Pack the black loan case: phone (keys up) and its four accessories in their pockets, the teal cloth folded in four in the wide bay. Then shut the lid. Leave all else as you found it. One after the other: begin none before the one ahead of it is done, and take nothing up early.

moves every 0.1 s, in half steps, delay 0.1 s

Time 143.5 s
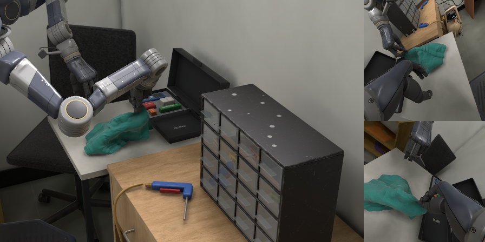C530 R464737682500600500461500592000t513548623i524547625m506562624r490543556l478542551e426704605 L414740707500600500424500565040t515481625i524426626m506426626r490460566l478461559e381669800

R499498498 L499500498
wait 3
L501506484501504502500t500492500i500509500m500509500
L504512471501508502500t500487500i500513500m500513500
L509516460500510500500t500487500i500514500m500513500
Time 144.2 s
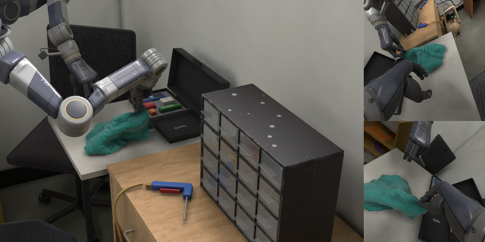C530 R464737682500600500461500592000t513548623i524547625m506562624r490543556l478542551e426704605 L414741704500600500426499567025t515474625i524434626m506434626r490460566l478461559e385671798

L511520453499512498500t500490499i500507499m500507499
L511520449499514498500t500495499i500505499m500505499e549520458
L511520449500514500500t500500499m500502499e550514456
L511520449500514500500t500497499i499503499m500503499r500500499l501500499e545514456
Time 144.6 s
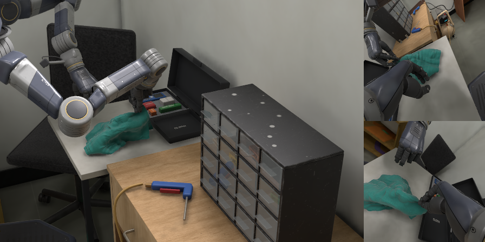C530 R464737682500600500461500592000t513548623i524547625m506562624r490543556l478542551e426704605 L417746694500600500433500574008t515465624i524442625m506442625r490460566l478461559e395675789

L512520450500512500500t500501500i500499500m500501500r500500501l501500500e540514460
L510522452500512500500t500497500i500501500m500502500r500500499l500500499e538514457
R497498500 L510524452499512498500t501494499i500502500m500503499r500500497l500500497e534516457
L507532461499508498500i499503499
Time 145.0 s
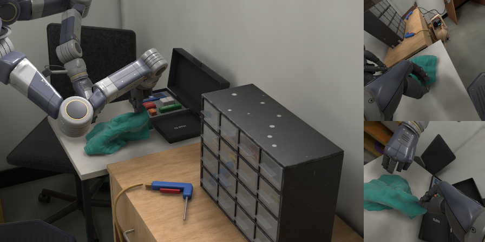C530 R464737681500600500461500592000t513548623i524547625m506562624r490543556l478542551e426704605 L420751683500600500440500580003t515462623i524444625m506445625r490460564l479460558e403678780

L505538472499504498500t500502500i500499500m500499500r500500502l500500502
L502538482t499504502m500497502r500500502l500501502
L500534490i501498501m500497501r500500502l500500502
L499528496500500500500r500500501
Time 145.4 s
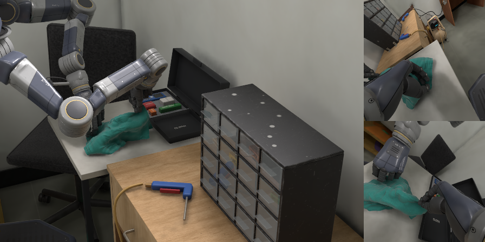C530 R464737681500600500461500592000t513548623i524547625m506562624r490543556l478542551e426704605 L421758678500600500441500581005t515463624i523443625m506443625r490460565l479461559e405684776

R497500502 L498522501
R492500510 L491512511
R487500519 L481504525
R482500527 L474504535
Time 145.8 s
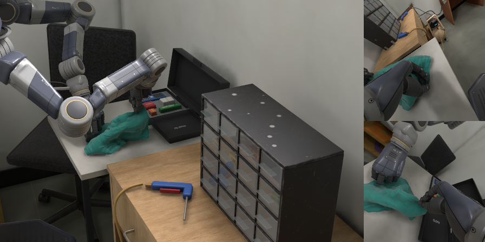C530 R463737683500600500461500592000t513548623i524547625m506562624r490543556l478542551e426704606 L420762679500600500442500581005t515462624i524443625m506443625r490460566l479461559e404688776

R480502531 L468502542t500502500e474492535
R480502531 L466502546t500503500
R479502529 L468502544
R479500529 L468502544i499500500
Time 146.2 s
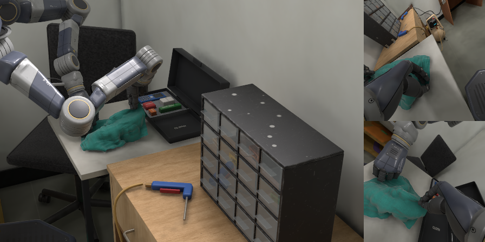C530 R459738690500600500461500592000t513548623i524547625m506562624r490543556l478542551e427705609 L413762689500600499441501581006t515464624i524443625m506443625r490460566l479461559e396687786

R481500528 L466502543
R481502528 L468502544
R482502530 L468502544
R480502531 L465502544
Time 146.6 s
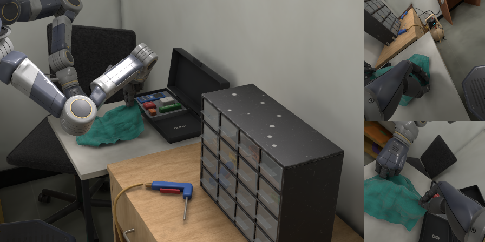C530 R455738696500600500461500592000t513548623i524547625m506562624r490543556l478542551e427706611 L407762697500600499441501581006t515464624i523443625m506443625r490460566l479461559e389686792

R479500529e506496513 L466502543
R481500525 L473502538t500501501i501500501
R486500522502500499500 L477500530
R491500511 L485488517
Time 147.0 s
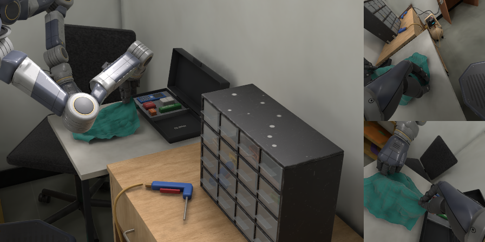C530 R452738702500600500461500592000t513548623i524547625m506562624r490543556l478542551e428706614 L402762705500600499441501581007t515464625i524443626m506442625r490460566l479461559e379683799

L495472506
L498448501t500499499i500500499e517440500
R499500498 L499432496t500502499i500497499m500497500
L501434477t500511499i500488499m500488500
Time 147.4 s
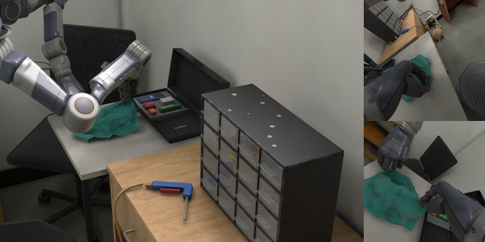C530 R451739703500600500461500592000t513548623i524547625m506562624r490543556l478542551e428706615 L401754707500600500441500581007t515464624i524443625m506442625r490460566l479461559e378675801

L504446461t500516500i500483500m500484500
L508468445
L513488438
L511496446
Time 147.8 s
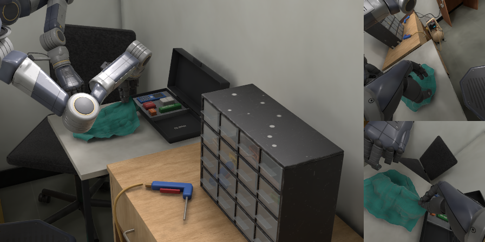C530 R451739703500600500461500592000t513548623i524547625m506562624r490543556l478542551e428706615 L402744698500600500442500581038t515479624i524426625m506427625r490460566l479461559e388668796

L507496461e540512463
L502498479
R497498500
hold
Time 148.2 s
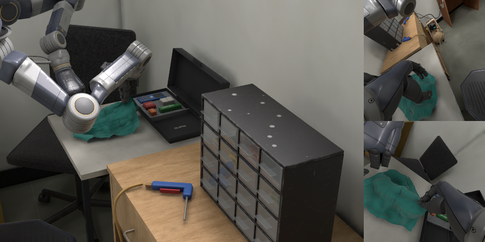C530 R451739703500600501461499592000t513548623i524547625m506562624r490543556l478542551e428706615 L404744691500600500441500581040t515481624i524425625m506426625r490460566l479461559e397672788

hold
L500504503500506500500
L502510506500512500500
L505520514500518500500
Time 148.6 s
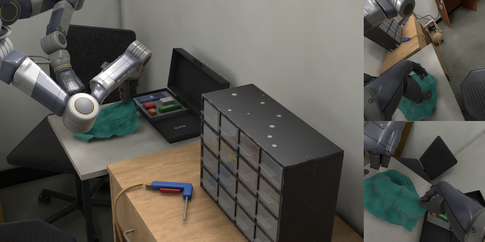C530 R451739703500600501461499592000t513548623i524547625m506562624r490543556l478542551e428706615 L404744691500600500444500583040t515481624i524425625m506426625r490460566l479461559e397672788

L507528520500526500500
L507534524500532500500
L508536526500534500500
L509536523500532500500
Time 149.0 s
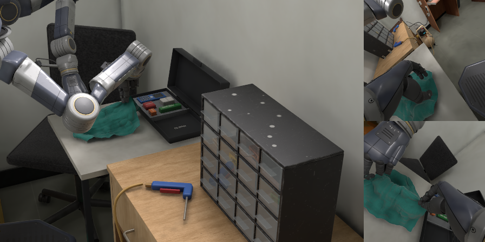C530 R451739703500600500461500592000t513548623i524547625m506562624r490543556l478542551e428706615 L406751696500600500462500593040t515481624i524425625m506426625r490460566l479461559e396663789

L508536519500526500500
L504534509500514500500
L498530501
L497526500
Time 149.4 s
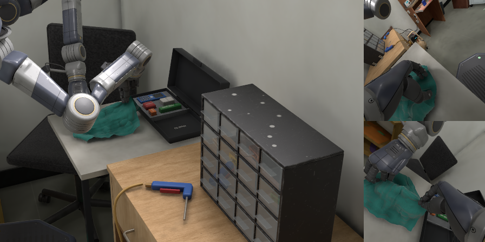C530 R451739703500600501461499592000t513548623i524547625m506562624r490543556l478542551e428706615 L408760699500600500477500597040t515481624i524425625m506426625r490460566l479461559e401656782

L497520500
L497510500
hold
Lt500495500i500504500m500504500
hold
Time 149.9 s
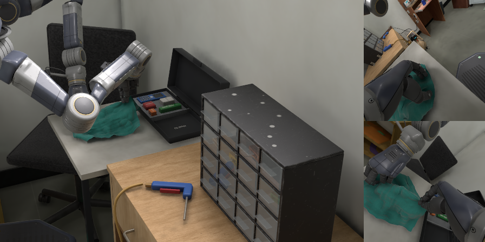C530 R451739703500600501461500592000t513548623i524547625m506562624r490543556l478542551e428706615 L408762699500600500477500597040t515481624i524426625m506426625r490460566l479461559e401659783

Lt500495500i500504500m500504500
Lt500496500i500504500m500504500
Lt500496500i500504500m500504500
Lt500496500i500504500m500504500
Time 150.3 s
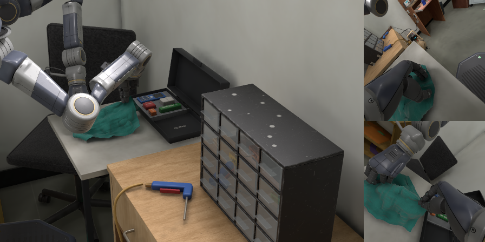C530 R451739703500600501461500592000t513548623i524547625m506562624r490543556l478542551e428706615 L408762699500600500477500597031t515477624i524430625m506431625r490460566l479461559e401659783

Lt500495500i500504500m500504500
Li500504500m500504500
Lt501495500i500504500m500504500
Lt501494500i500504500m500504500
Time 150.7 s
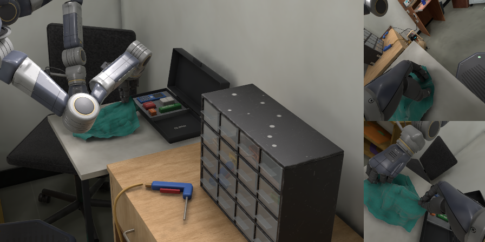C530 R451739703500600501461500592000t513548623i524547625m506562624r490543556l478542551e428706615 L407762699500600500477500597023t514474625i524436625m506436625r490460566l479461559e401659783

Li500504500m500504500
Lt500493499i500504500m500504500
Lt500493499i500504500m500504500
Li500504500m500505500
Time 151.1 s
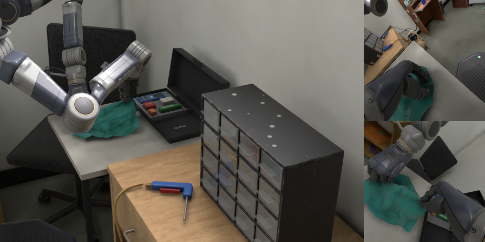C530 R451739703500600501461500592000t513548623i524547625m506562624r490543556l478542551e428706615 L408762699500600501477499597014t515470625i524440625m506441625r490460566l479461559e402659782

Lt500496500i500504500m500505500
Lt500496500i500504500m500505500
Lt500496500i500504500m500505500
Lt500495500i500504500m500505500
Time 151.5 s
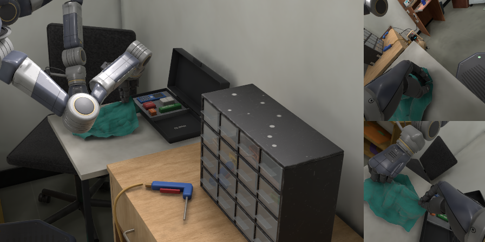C530 R451739703500600501461500592000t513548623i524547625m506562624r490543556l478542551e428706615 L408762699500600500477500597003t515465624i524446625m506447625r490460566l479461559e401659783

Lt500494500i500504500m500505500
Lt500494500i500504500
Lt500495499i499501500m500502499
Lt501490497i499504499m499505498r500500499
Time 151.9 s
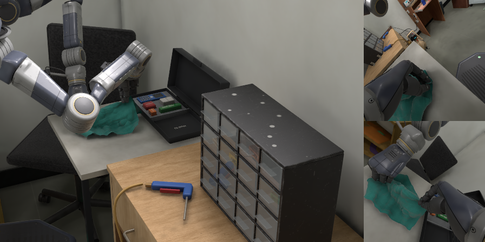C530 R451739703500600501461500592000t513548623i524547625m506562624r490543556l478542551e428706615 L407762699500600500477500597000t515463626i524450626m507451626r490460566l479461559e401659783

Lt501486495i498505498m499507496r500500497l501500497
Lm499507497
L498506501r500500497
Lr500500497l500500498e492518513
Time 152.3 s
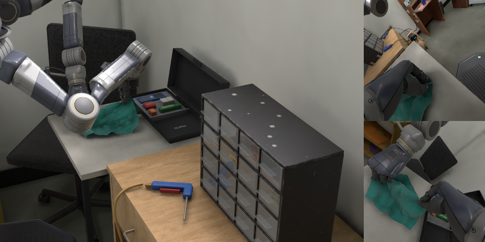C530 R451739703500600501461500592000t513548623i524547625m506562624r490543556l478542551e428706615 L407762699500600500477500597000t515463625i524451625m507451626r490460564l479461557e401659783

L498506501500500500500r500500497l500500498e484528523
Lr500500497l500499498e482536523
Lr500500497l501499498e478544528
Ll500499498e468552532
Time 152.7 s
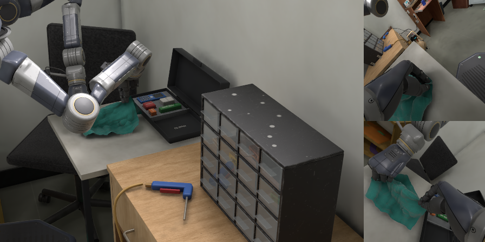C530 R451738703500600501461499592000t513548623i524547625m506562624r490543556l478542551e428706615 L407762699500600500477500597000t515463625i523451625m506451626r490460560l479460554e397666788

Lr500499498l500499498e463560531
Le456570528
Lr500499499l500499499e451576524
Lr499499499l500499499e448578519
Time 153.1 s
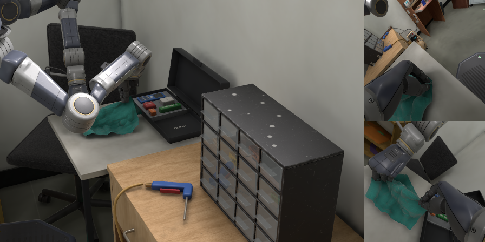C530 R451739703500600501461499592000t513548623i524547625m506562624r490543556l478542551e428706615 L407762699500600500477500597000t515463625i523451625m506451626r490459558l479459552e390676793

Le459562511
L498504501r500499499e476536504
R500494497 L498494501r500499499e490512502
R500488497 L498482501r500499499
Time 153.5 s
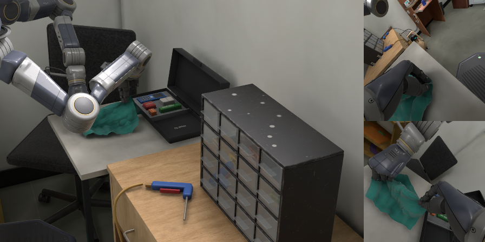C530 R451739703500600501461500592000t513548623i524547625m506562624r490543556l478542551e428706615 L407762699500600500477500597000t515463625i523451625m506451626r490458556l478458551e382688796

R501484494 L498466497
R500482493 L498452494
R501476492 L498440490500496500500
R505470489500498500500 L500430483500492500500
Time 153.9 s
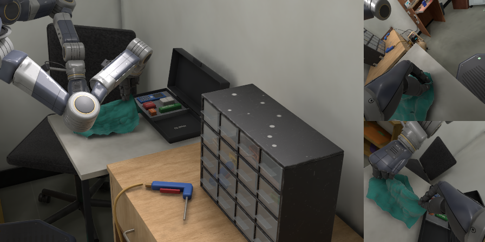C530 R452736702500600501461500592000t513548623i524547625m506562624r490543556l478542551e429705615 L408755699500600500477500597000t515463625i523451625m506451626r490457556l478458551e382685797

R509466484 L501424477500492500500e524468493
R509468482500498500500 L502422474500492500500e529464489
R511470478500498500500 L504422471500492500500e533466484
R513472474500496500500 L505426465500490500500e541468474
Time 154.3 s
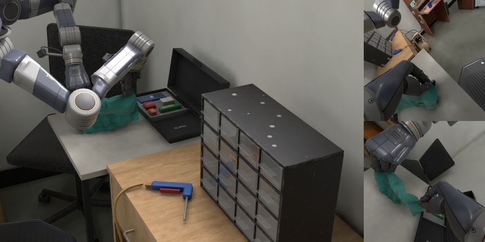C530 R453729699500600501460499592000t513548623i524547625m506562624r490543556l478542551e430702614 L408739695500600500471500596000t515463625i523451625m506451626r490457556l478458551e386679796

R515478470500496500500 L511440453500488500500e553472461
R515484470500496500500 L521456439500488500500
R517490469500494500500 L529474429500488500500
R517494469498494501500 L530488423500488500500
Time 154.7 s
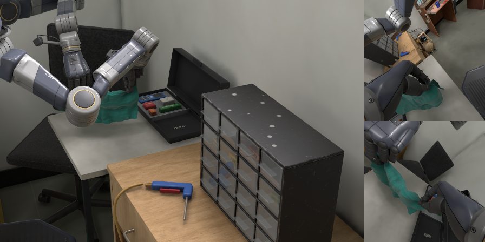C530 R457724693500600501458499591000t513548623i524547625m506562624r490543556l478542551e431699611 L411726685500600500463500593000t515463625i523451625m506451626r490457556l478458551e398673787

R513498474 L529494426499490498500e555496428
R508498480499498498500 L526496433499490498500
R504498485499496498500 L521498449499492498500
R504498488 L512498465500494500500
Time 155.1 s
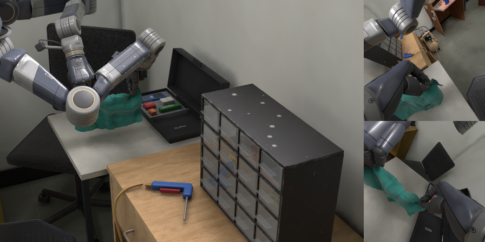C530 R460724687500600500454500589000t513548623i524547625m506562624r490543556l478542551e431698609 L418724667500600500455500589000t515463625i523451625m506452626r490457556l478458551e411672768

R503498493 L506498484
hold
L498500501499500498500
hold
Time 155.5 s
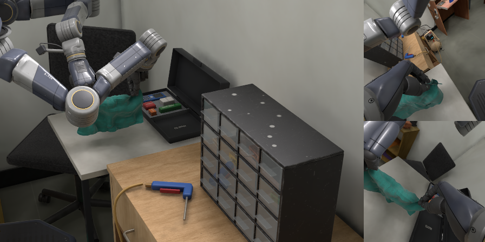C530 R461724685500600500454500589000t513548623i524547625m506562624r490543556l478542551e431698609 L420724664499600500453499589000t515463625i523451625m506452626r490457556l478458551e413672766

hold
R498500501 L497498500
hold
hold
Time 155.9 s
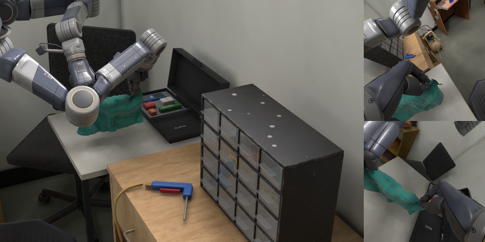C530 R461724686500600500454500589000t513548623i524547625m506562624r490543556l478542551e431698609 L420724664500600500453500589000t515463625i523451625m506452626r490457556l478458551e413672766

hold
L498498501
hold
hold
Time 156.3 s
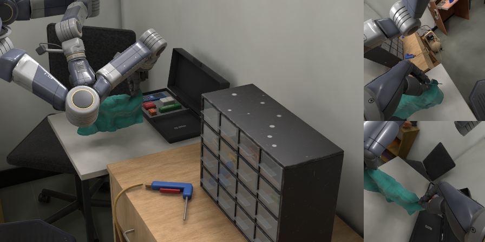C530 R461724686500600500454500589000t513548623i524547625m506562624r490543556l478542551e431698609 L420724664500600500454500589000t515463625i523451625m506452626r490457556l478458551e413672766

hold
hold
hold
hold
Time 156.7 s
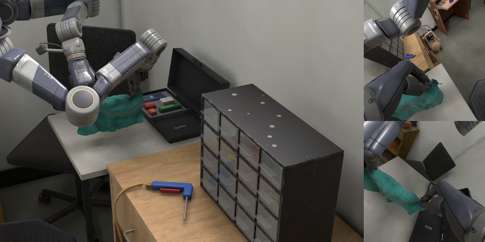C530 R461724686500600500454500589000t513548623i524547625m506562624r490543556l478542551e431698609 L420724664500600500453500589000t515463625i523451625m506452626r490457556l478458551e413672766

hold
L496500501498498497500
L496500501494496492500
L495500503489492484500
L496500505485490479500
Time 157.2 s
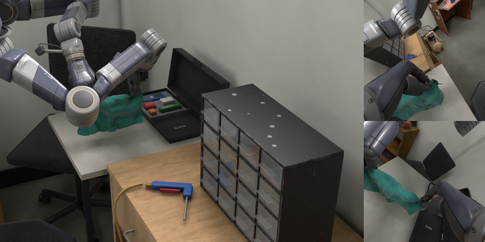C530 R461724686500600500454500589000t513548623i524547625m506562624r490543556l478542551e431698609 L420724664504600497452505587000t515463625i523451625m506452626r490457556l478458551e412674768

L493500505481488477500
L492500503480486475500e481550518
L492502503481486472500e478560513
L494502502481486472500e472572512
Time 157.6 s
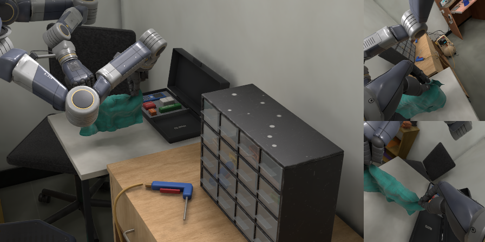C530 R461724686500600500454500589000t513548623i524547625m506562624r490543556l478542551e431698609 L420724664520597486447523581000t515463625i523451625m506452626r490457556l478458551e409682771

L494500502479486473500
L495500503481486472500
L496500501481488472500
L496500501483490475500
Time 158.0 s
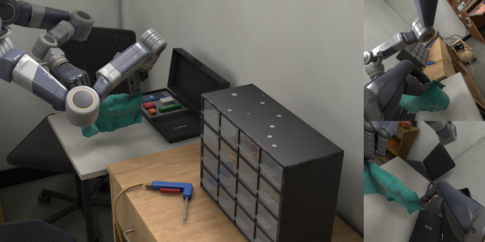C530 R461724686500600500454500589000t513548623i524547625m506562624r490543556l478542551e431698609 L420724664541588475445546570000t515463625i523451625m506452626r490457556l478458551e401698773

L496500501487492482500
L497500500492494489500
L498500501495496493500
hold
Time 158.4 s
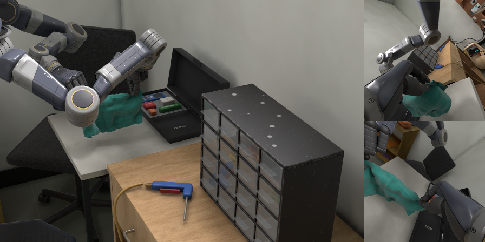C530 R461724686500600500454500589000t513548623i524547625m506562624r490543556l478542551e431698609 L419724664554578469448560561000t515463625i523451625m506452626r490457556l478458551e394709773

hold
hold
hold
hold
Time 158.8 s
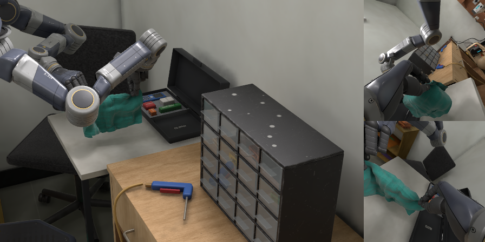C530 R461724686500600500454500589000t513548623i524547625m506562624r490543556l478542551e431698609 L419724664555578469449561561000t515463625i523451625m506452626r490457556l478458551e393710773

hold
R495496503 L497498502
R487486519e506492508 L487488519
R482478530e509486513 L482478530
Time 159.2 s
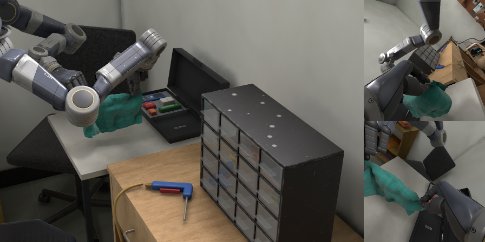C530 R461724686500600500454500589000t513548623i524547625m506562624r490543556l478542551e431698609 L419724664555578469449561561000t515463625i523451625m506452626r490457556l478458551e393709773

R505484489e503488493 L504484488e519492485
R529494443e494494475 L529494443e544506440
R518498463503500500500e497500485 L517500461e523506467
R490500514e503500508 L490500514
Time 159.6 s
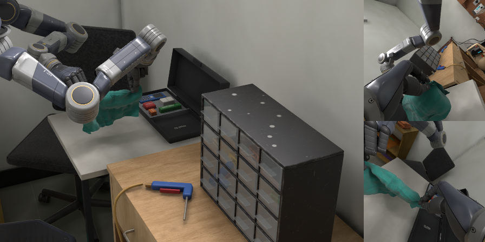C530 R462721684500600499454501589000t513548623i524547625m506562624r490543556l478542551e431695608 L421721662555578469449561561000t515463625i523451625m506452626r490457556l478458551e396708770

R470498548 L473498548
R472498547 L473498545
R501506494 L501504494
R528512446 L527512445
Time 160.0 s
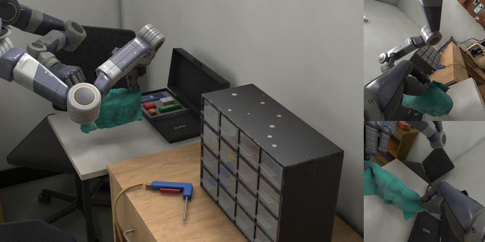C530 R459721690500600500453500588000t513548623i524547625m506562624r490543556l478542551e432696610 L417721668555577469449561560000t515463625i523451625m506452626r490457556l478458551e393708775

R520514462 L517516461
R493512505 L493512507
R484504523 L486504525
hold
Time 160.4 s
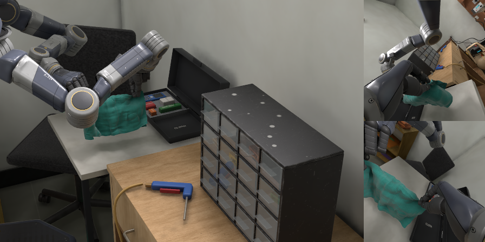C530 R462724684500600501454499589000t513548623i524547625m506562624r490543556l478542551e430698608 L420724662555578469449560561000t515463625i523451625m506452626r490457556l478458551e393710772

R496498505
hold
hold
hold
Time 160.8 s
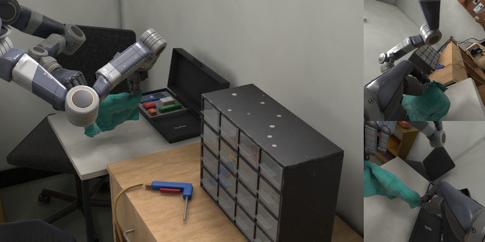C530 R461724686500600500453500588000t513548623i524547625m506562624r490543556l478542551e431698609 L420724664555578469449561561000t515463625i523451625m506452626r490457556l478458551e392710773

L497498502
hold
hold
hold
